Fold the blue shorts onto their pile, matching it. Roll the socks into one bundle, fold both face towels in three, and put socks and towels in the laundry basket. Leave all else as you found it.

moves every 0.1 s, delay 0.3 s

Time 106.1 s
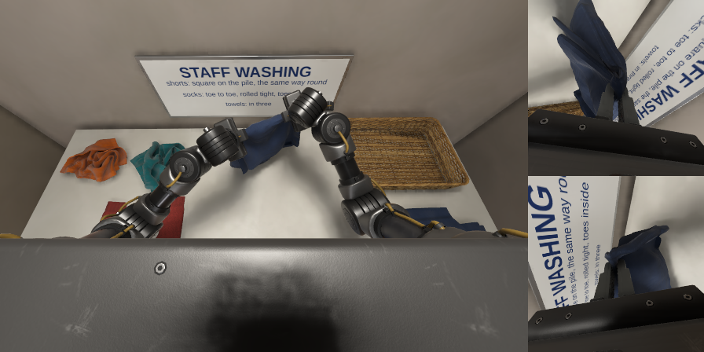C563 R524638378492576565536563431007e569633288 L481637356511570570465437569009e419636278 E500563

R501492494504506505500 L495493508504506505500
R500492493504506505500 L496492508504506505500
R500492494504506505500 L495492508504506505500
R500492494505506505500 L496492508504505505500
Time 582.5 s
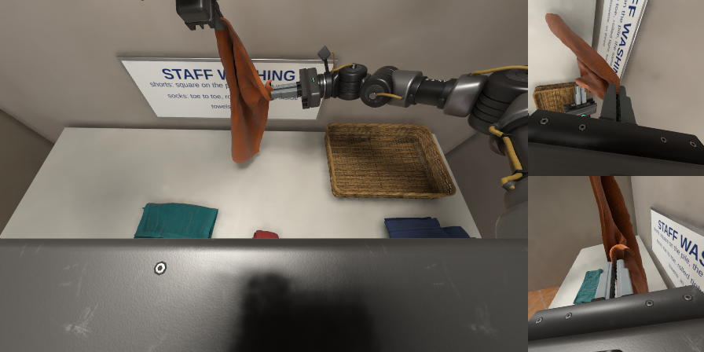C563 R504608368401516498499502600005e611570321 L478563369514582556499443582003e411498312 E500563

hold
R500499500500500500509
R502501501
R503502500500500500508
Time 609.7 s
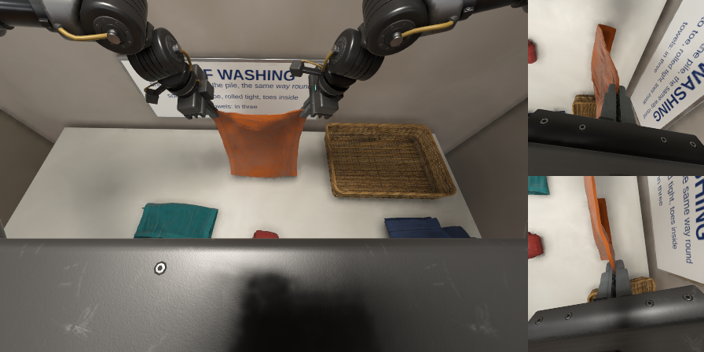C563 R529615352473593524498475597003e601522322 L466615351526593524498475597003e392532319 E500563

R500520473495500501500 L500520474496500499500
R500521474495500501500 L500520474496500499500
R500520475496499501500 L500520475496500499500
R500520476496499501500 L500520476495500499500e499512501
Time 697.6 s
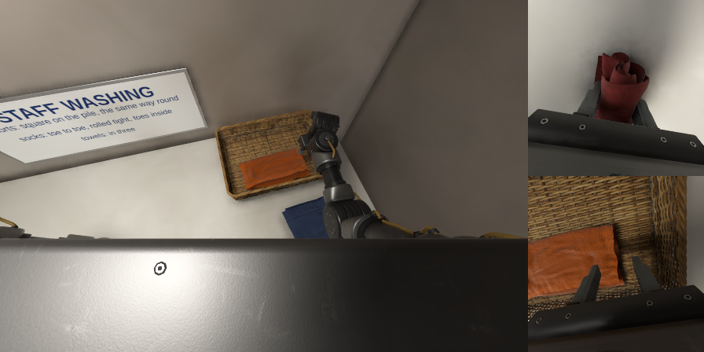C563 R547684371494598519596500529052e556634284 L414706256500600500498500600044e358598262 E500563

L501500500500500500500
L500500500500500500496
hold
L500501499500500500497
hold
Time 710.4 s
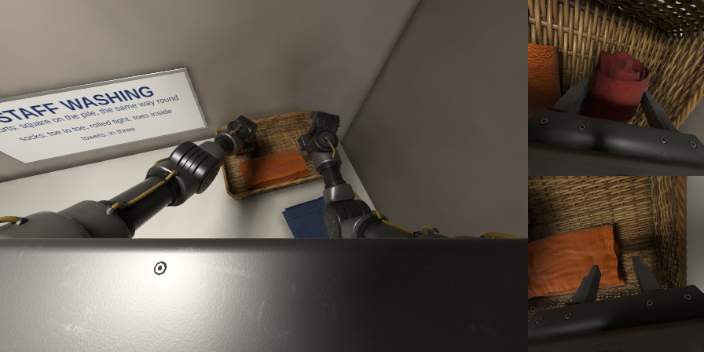C563 R547684371494598519596500529052e556634284 L479701388490595531472468590083e459612308 E500563

L501496498
L502494498
L501491498
L501488497
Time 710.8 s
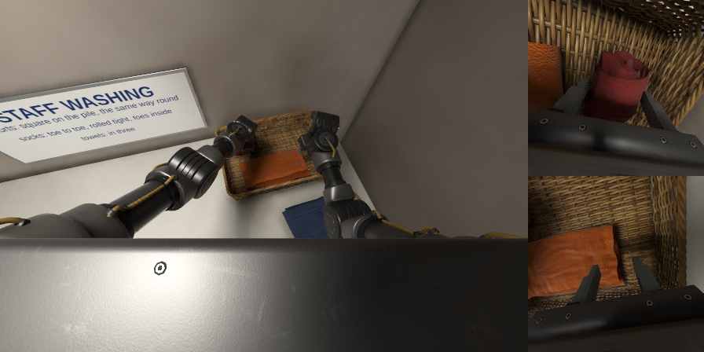C563 R547684371494598519596500529052e556634284 L479700388490595531472468590083e457615306 E500563

L501487495
L502484495500500499500
L502483494499500499500
L501482494
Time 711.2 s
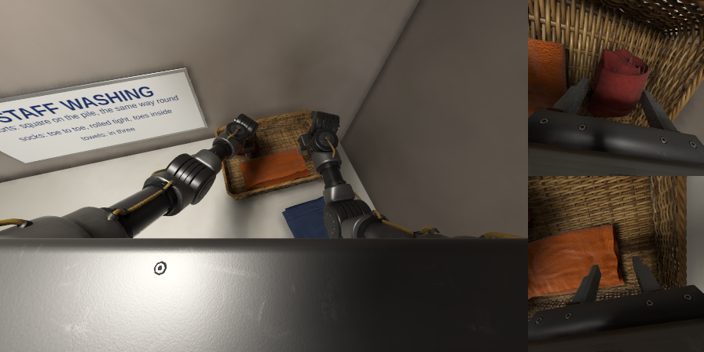C563 R546684371494598519596500529052e556634284 L479696387490595531472468590083e454619302 E500563

L501482493499500500500
L501482493499500500500
L501482492
L500482491498500500500
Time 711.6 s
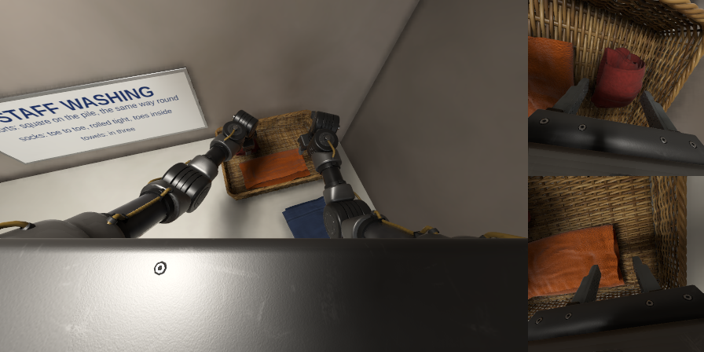C563 R547684371494598519596500529052e556634284 L480690384491595530472469591083e451623299 E500563

L500481489498500499500
L500480487497500499500
L499480484496500499500
L500478483496500499500
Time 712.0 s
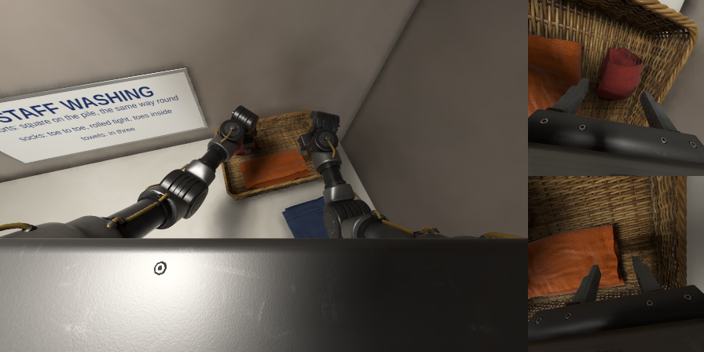C563 R547684371494598519596500529052e556634284 L480683381491595528472470591083e449625296 E500563

L500478481496500499500
L500479482496500499500
L499486488
hold
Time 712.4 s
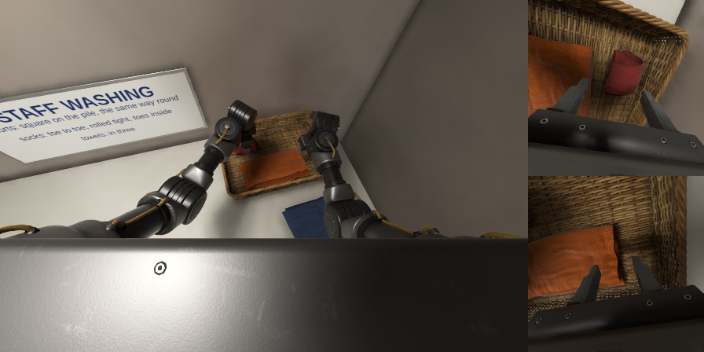C563 R547684371494598519596500529052e556634284 L480675375493597524471475592083e449628292 E500563

L500499499
hold
hold
R501494497501495499500 L498498494499505500497
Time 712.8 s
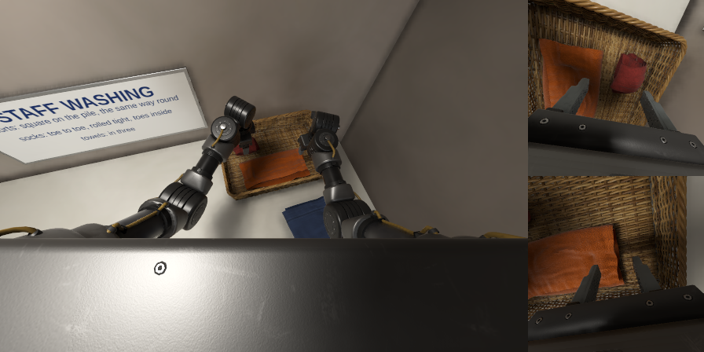C563 R547684371494598519596500529052e556634284 L480670371494598521471478593083e449629291 E500563

R502489495502490497503 L497497488499511501496
R502485493502486496500 L495497485499514501500
R502485492502486495500 L495497484500515501496
R502485493502486495500 L495497485500514500500
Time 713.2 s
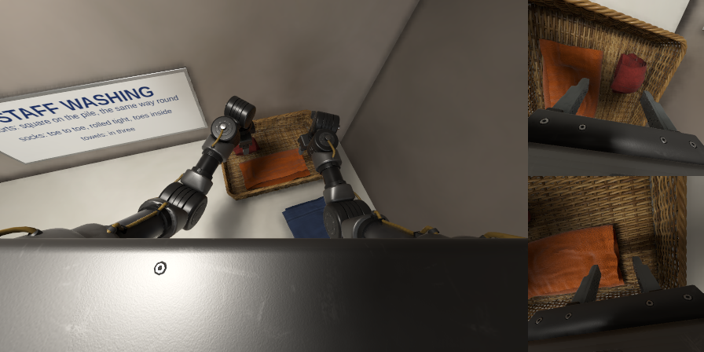C563 R547682370494598520594499533052e557635282 L480669370494598521475478594080e449630289 E500563

R502486493502486495500 L496497485499514501496
R501487493502486496500 L496497486499514501500
R501487492502486496500 L496497486499514501496
R501487492501486496500 L496498486500514501500
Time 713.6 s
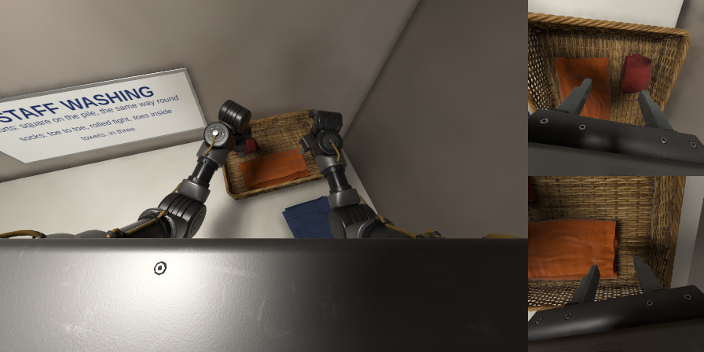C563 R548677368497598522586492550055e561637280 L478668364498598521494478597071e449634283 E500563

R500488492501486495503 L496497486500514501497
R500489492501486495500 L496498486500514501500
R500490491501485496500 L496498487500514501497
R501491491500485496500 L497498488500513501500
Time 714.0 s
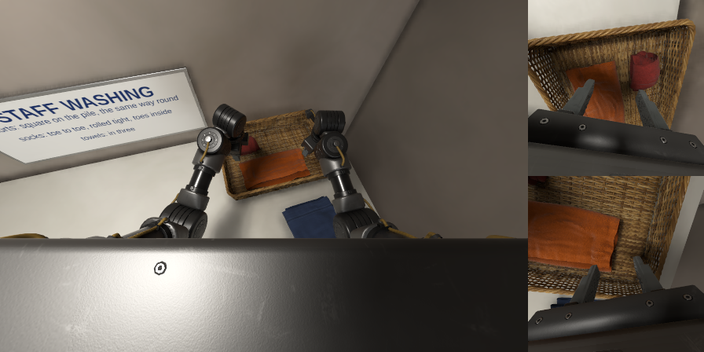C563 R548672365498597523575486565055e564638278 L476667359500598521513479597064e450637278 E500563

R501492491500485496500 L497498488500513501500
R500494491500485495500 L497499487500513502500
R500495491501485496500 L497499488500513502497e501503489
R500496491501485496500 L497499489500513502500e499503490
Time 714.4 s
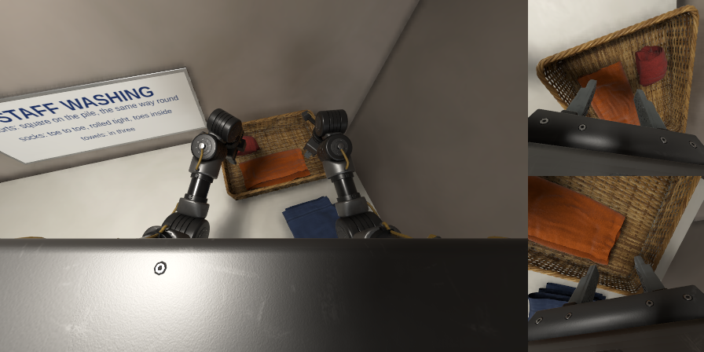C563 R548668361499597524559481578058e565639276 L475666354503598521530479593061e452639273 E500563

R500497491500484496500 L497499489500513502500e498503491
R499499490500484496500 L498499489500512502500e500503491
R499500490500484496500 L499500490500512502500e501503491
R500500490500484496500 L499500491500512502500e500503492
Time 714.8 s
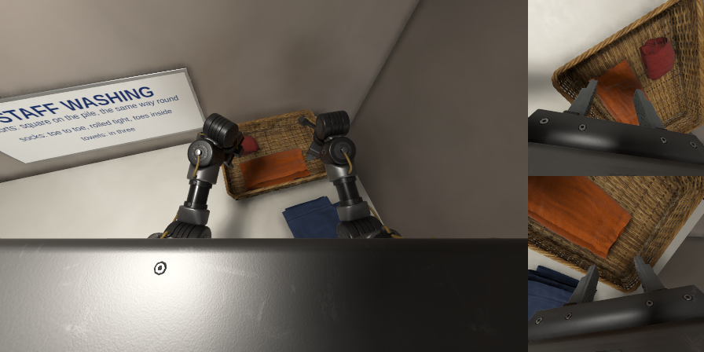C563 R548666358500597525541477588058e565640273 L474666349504598520547480586058e452640268 E500563

R500500490499484496500 L499500490500512502500e498503492
R499500490499484496500 L498500490500512502500e499503492
R498500489499484496500 L498500491500512502500e501502492
R498500489500484496500 L498500491500511502500
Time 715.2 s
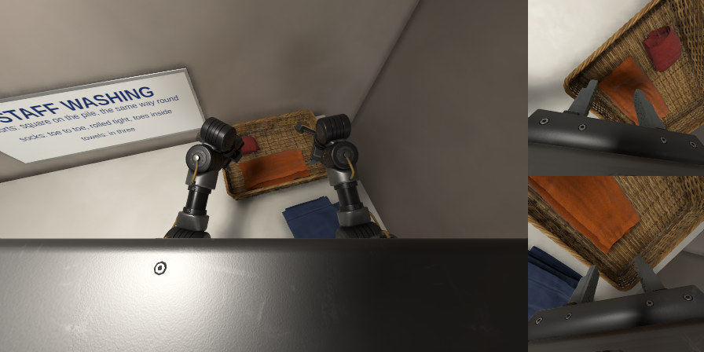C563 R548666354499597525520476595058e564641269 L473666345505598520561482577058e452641265 E500563

R498500489500484496500 L499500491500511502500
R497501489499483496500 L499501491500512502500e500502493
R497500489499483496500 L499501491500512502500e497502494
R496501489499483496500 L499501491500512502500e497502494
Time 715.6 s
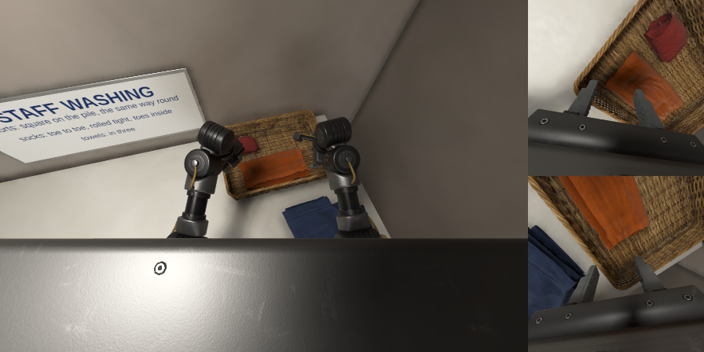C563 R548666350499597524498476597058e563642266 L473666342505598519572483567058e453642262 E500563

R496501488499483496500 L499501491499511502500
R496501488499482496500 L499501492499511502500
R497500488499482496500 L499501492500511502500
R496501488499482496500 L499501492500511502500e499501494
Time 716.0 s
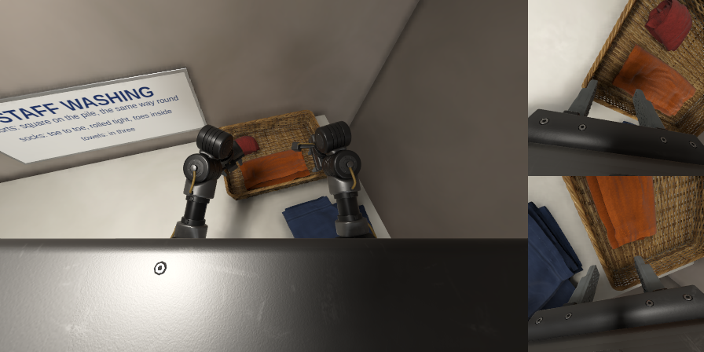C563 R546666346499597523474478594058e561643263 L472666338506598518583485554058e452643259 E500563

R495501487499483496500 L499502492499511502500e496502494
R495501487498483497500 L499502492499511502500e497502495
R495502487498482497500 L499502493499511501500e500501494
R495502487498482497500 L499502493500511501500e502501494
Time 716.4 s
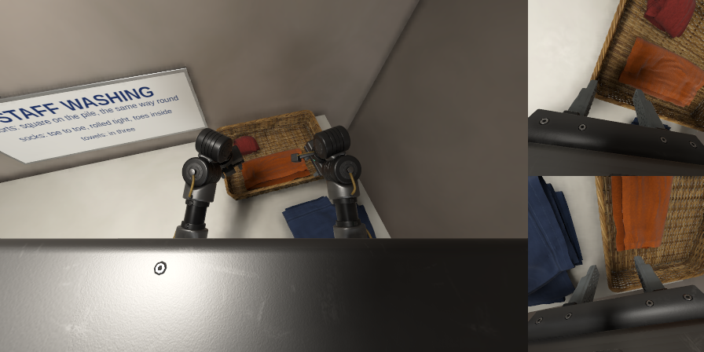C563 R545667341499598522451481585058e559644259 L472667335505598517590488542058e452643257 E500563

R495502487499482497500 L499502493500510501500
R494502487498481497500 L499502493499511502500
R494503486498481497500 L499502493499511502500e499500497
R493503486498481497500 L500503494499511502500e495501497
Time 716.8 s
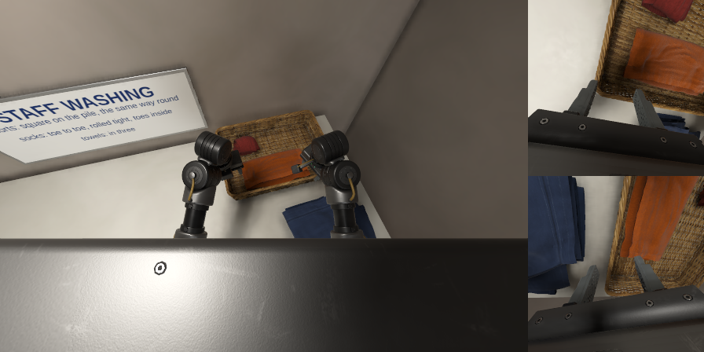C563 R543667336499598519432485572058e556644255 L472668332506599515596490528058e453644255 E500563

R493503486498481497500 L499503494499510501500e496501496
R493503486498481498500 L499503495499510501500
R494503486498481498500 L499503494499510501500
R494504486498481498500e499501490 L500503495499510501500
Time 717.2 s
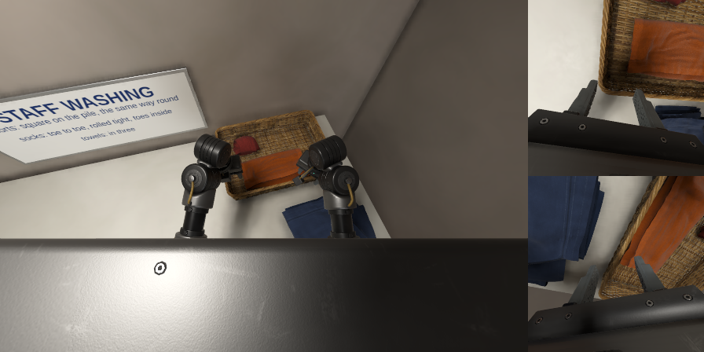C563 R541668331498599516415490552058e553645252 L472669330506599513599493514058e452644253 E500563

R493504485498481498500e504502490 L500503495499509501500
R493504485498480499500e502501489 L501503495499509501500
R493504486498481499500e496500490 L501504495499509501500e498501498
R495503490499487499500
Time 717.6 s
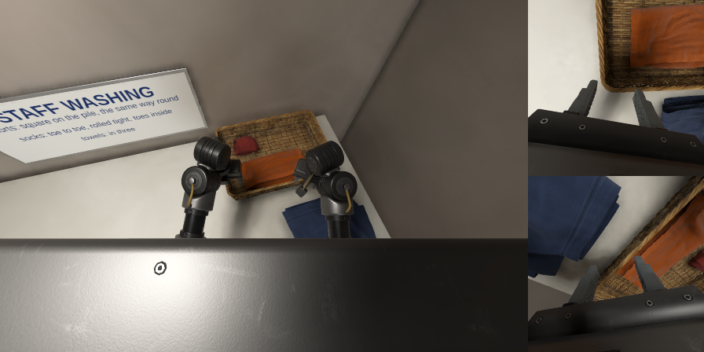C563 R538670325497599513405493529058e552645248 L471670328506599511600494501058e453644252 E500563

L499501499500503500500
hold
hold
hold
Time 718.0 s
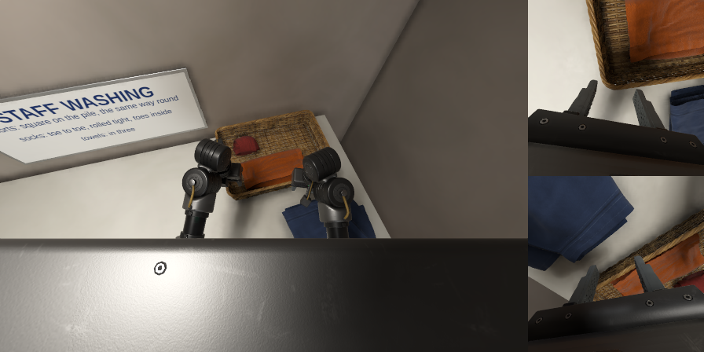C563 R536671321496599511400495508058e551645245 L472671327506599509599495491058e452644251 E500563

hold
hold
Le493501502
Le488501503
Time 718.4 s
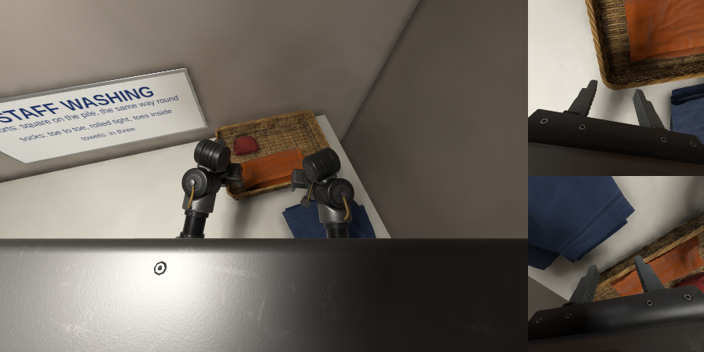C563 R536671321496599511400495508058e551645245 L471671326506599509599495490058e452644251 E500563

Le486501504
hold
hold
R500500500
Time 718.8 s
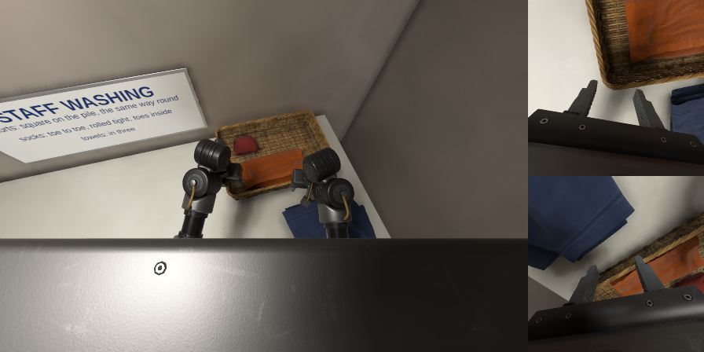C563 R536671321496599511400495508058e551645245 L471671327506599509599495491058e449645252 E500563

hold
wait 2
Re508501501
Re515502502
Re515502503
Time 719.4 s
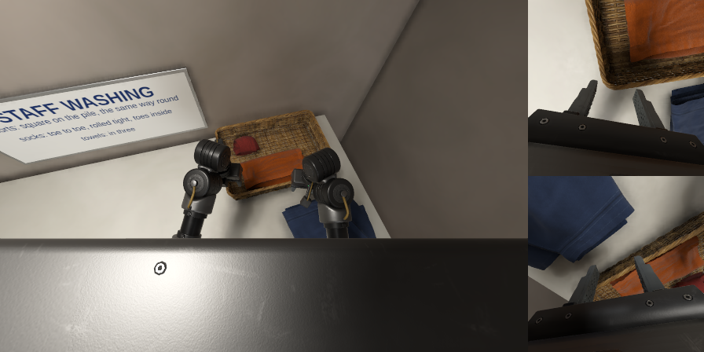C563 R536671321496599511400495508058e551645245 L471671327506599509599495491058e448645252 E500563

hold
hold
hold
B499500500
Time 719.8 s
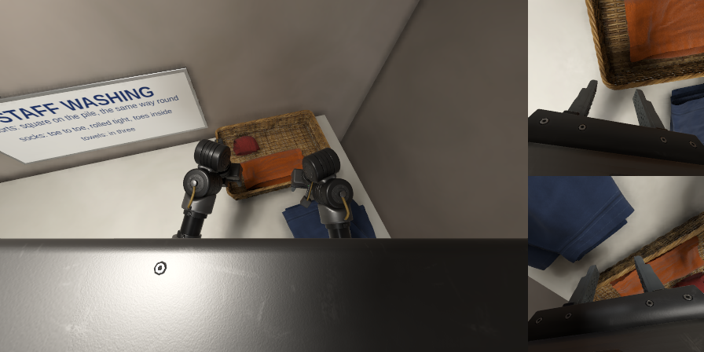C563 R536671321496599511400495509058e556646245 L471671326506599509599495491058e448645252 E500563

B490500500
B474500500
B459500500
B450500499
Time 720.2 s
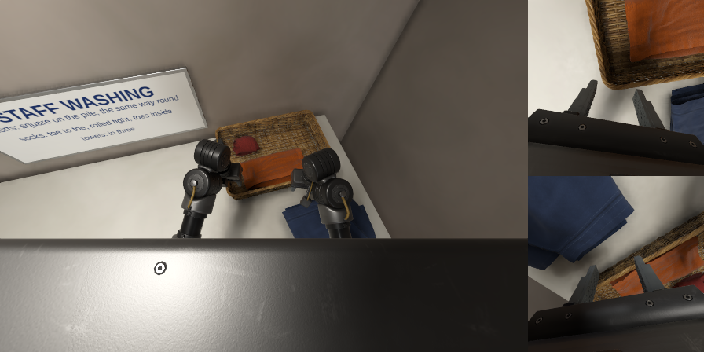C563 R536671320496599510400495509058e556645244 L471671326506599509599495491058e449645251 E500563

B448500499
B452500499
B464500500
B482500500
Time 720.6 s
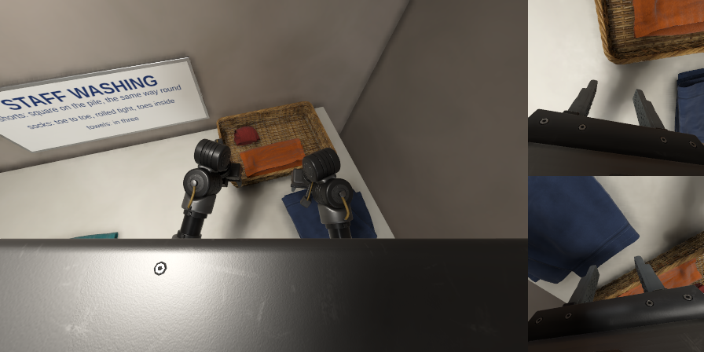C563 R536671321496599511400495508058e556646247 L471671327506599510599495491058e449645253 E500563

B495500497
B500500491
B499500482
B497500472
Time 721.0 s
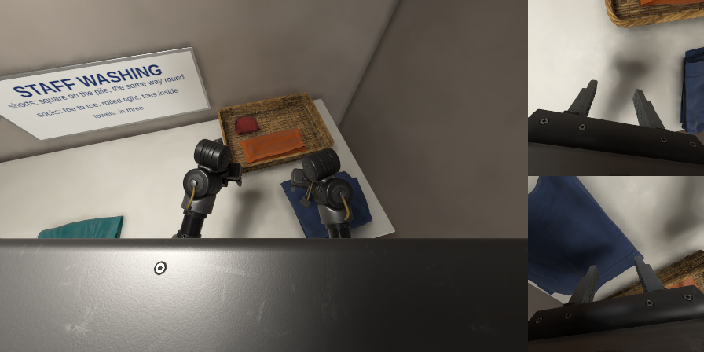C563 R536671321496599511400495508058e556646247 L471671327506599510599495491058e448645253 E500563

R501499496 L502498497 B495500463
B494500455
R501500500 B493500447
B493500440
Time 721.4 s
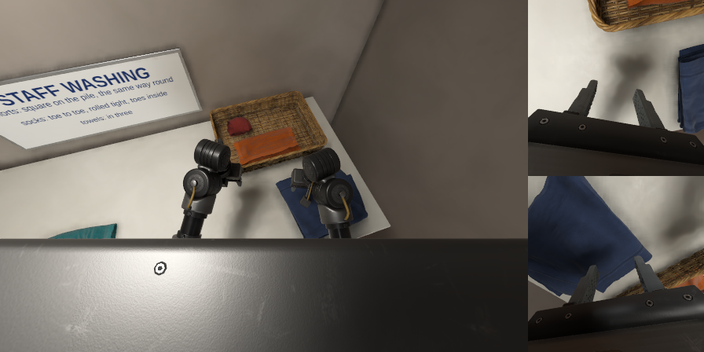C563 R536671321496599511400495508058e556646245 L471671327506599509599495491058e449645252 E500563

B492500435
R501500499 B492501429
B491501424
L501500499 B490501421
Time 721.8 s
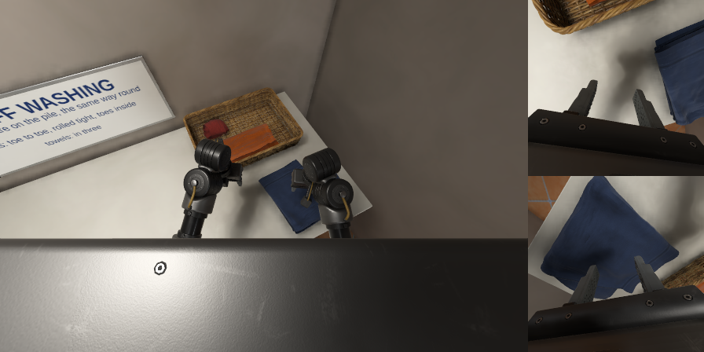C563 R536671320496599511400495508058e556646245 L472671326506599509599495491058e449645251 E500563

B490501419
L500500500 B490501416
B490501415
B489501414
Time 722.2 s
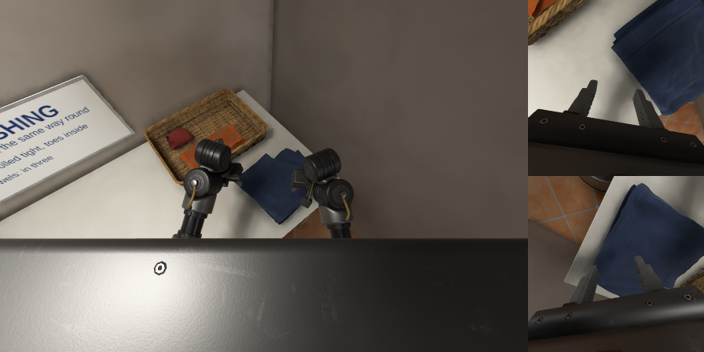C563 R536671320496599511400495508058e556646245 L472671327506599509599495491058e448645252 E500563

B490501416
B490501417
B490501420
B491501425
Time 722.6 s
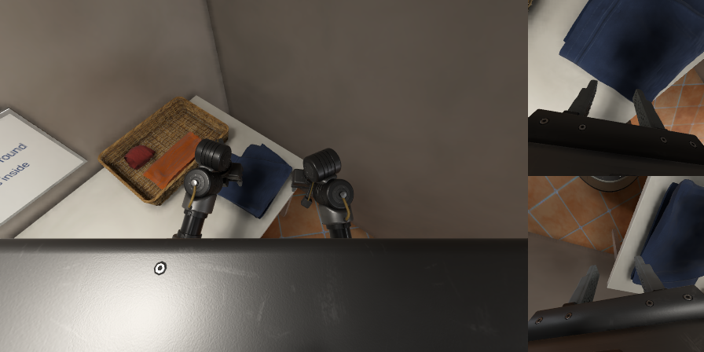C563 R536671320496599511400495508058e556646245 L472671327506599509599495491058e448645252 E500563

B492501429
B493501436
B493501442
L499500500 B494501450
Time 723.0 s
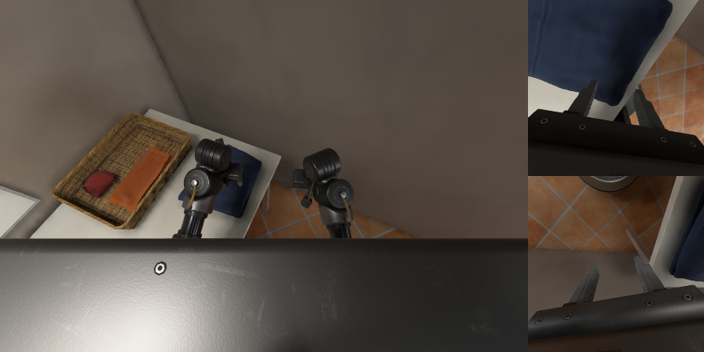C563 R536671321496599511400495508058e556646245 L472671327506599509599495491058e448645252 E500563

B494500456
R499499500 B495500465
B497500473
L499500500 B498500482
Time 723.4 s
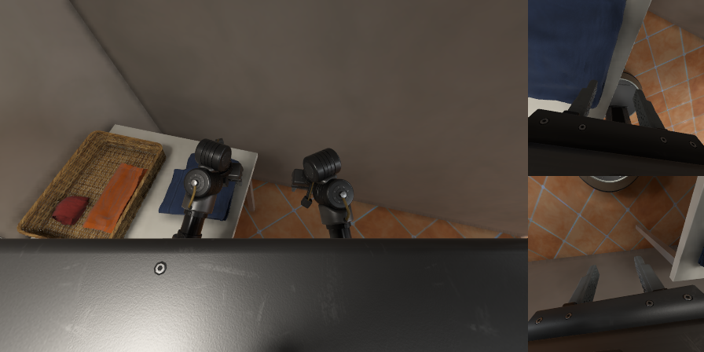C563 R536671320496599511400495508058e556646245 L472671327506599509599495491058e448645252 E500563

R498501501 B499500491
B497500498
R499500500 L499500499 B492500500
B484500500
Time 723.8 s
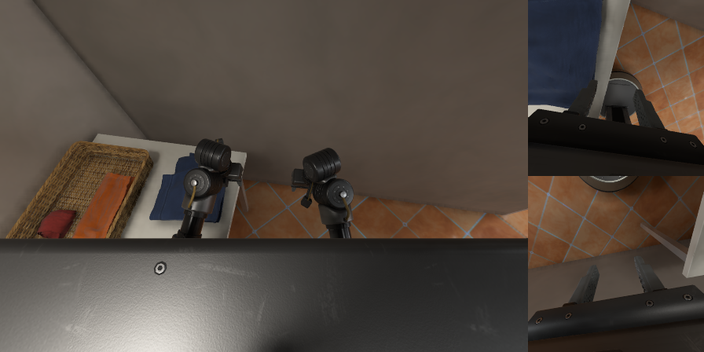C563 R536671321496599511400495509058e556646245 L471671327506599509599495491058e448645252 E500563

B476500501
B468500502
B461500502
B454500501
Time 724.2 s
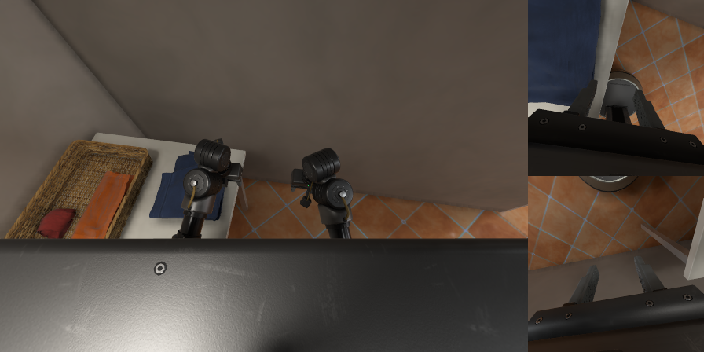C563 R536671320496599510400495509058e556645244 L471671326506599509599495491058e449645251 E500563

B448500501
B442500501
B439500501
B434500500
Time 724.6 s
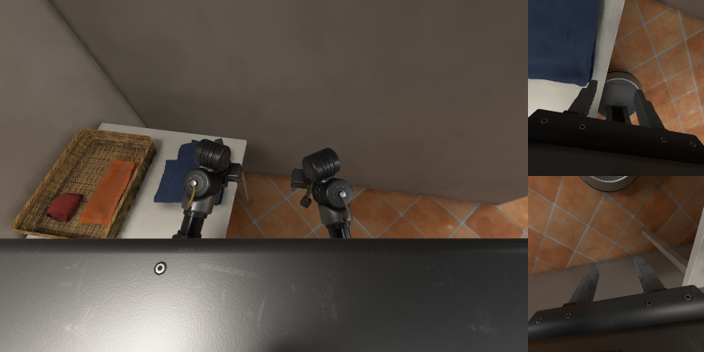C563 R536671320496599510400495509058e556645244 L471671326506599509599495491058e449645251 E500563

B430500500
B427500500
B427500501
B426500501
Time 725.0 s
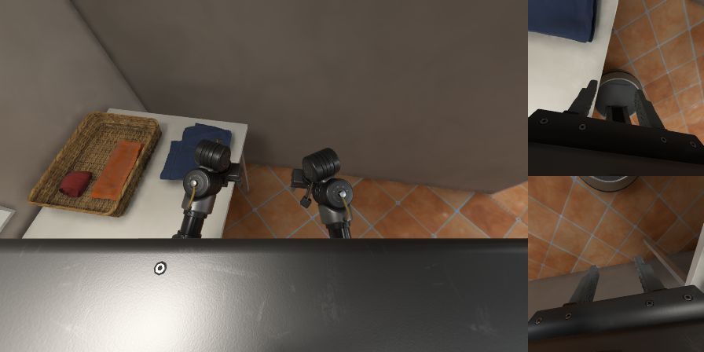C563 R536671320496599511400495509058e556646245 L471671326506599509599495491058e448645251 E500563

B426500501
B427500500
B429500500
B431500500
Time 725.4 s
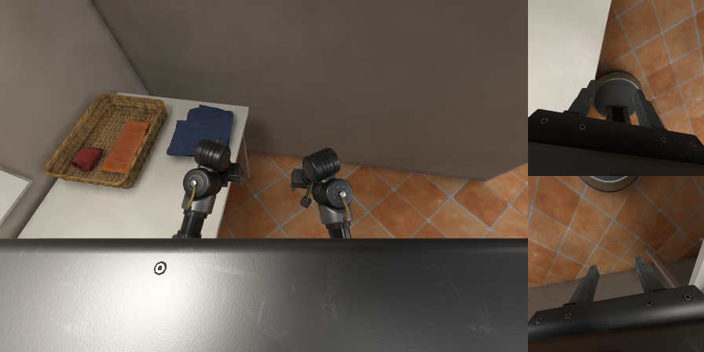C563 R536671321496599511400495509058e556646245 L471671326506599509599495491058e448645252 E500563

B434500500
B439500500
B445500501
B450500501
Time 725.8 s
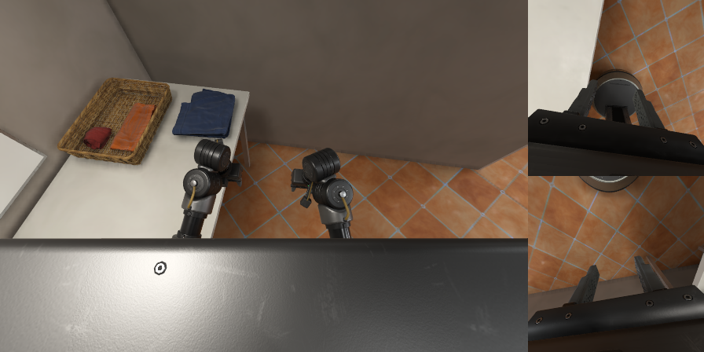C563 R536671321496599511400495508058e556646246 L471671327506599510599495491058e448645252 E500563

B457500500
B464500500
B471500500
B479500500
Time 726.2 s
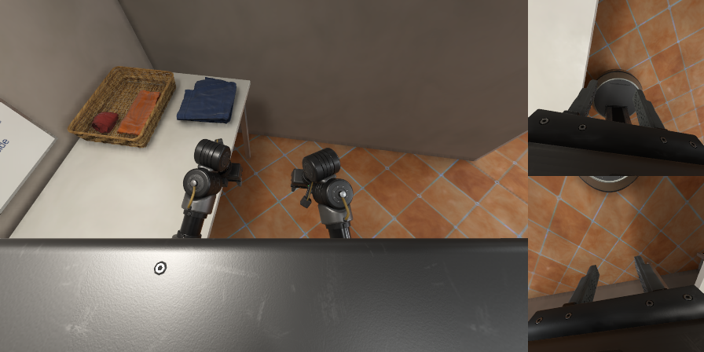C563 R536671321496599511400495508058e556646246 L471671327506599510599495491058e448645252 E500563

B487500500
hold
B499500503
B500500510
